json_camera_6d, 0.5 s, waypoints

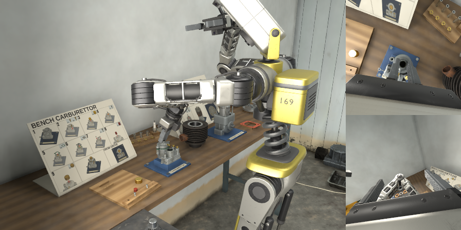R 97 -340 1170, -79 28 -54, -58 -10 81, 110. L -44 104 1348, -34 79 50, 52 -29 80, 20. Base. Camera 1482, -2 -95 -33
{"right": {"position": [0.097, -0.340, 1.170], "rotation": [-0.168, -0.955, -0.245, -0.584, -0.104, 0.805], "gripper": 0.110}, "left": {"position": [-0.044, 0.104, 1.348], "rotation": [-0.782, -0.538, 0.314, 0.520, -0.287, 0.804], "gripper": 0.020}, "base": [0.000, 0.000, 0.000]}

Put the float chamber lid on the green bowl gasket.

{"right": {"position": [0.097, -0.340, 1.170], "rotation": [-0.168, -0.955, -0.245, -0.584, -0.104, 0.805], "gripper": 0.110}, "left": {"position": [-0.044, 0.107, 1.349], "rotation": [-0.786, -0.536, 0.308, 0.515, -0.292, 0.806], "gripper": 0.001}, "base": [-0.001, 0.000, 0.000]}
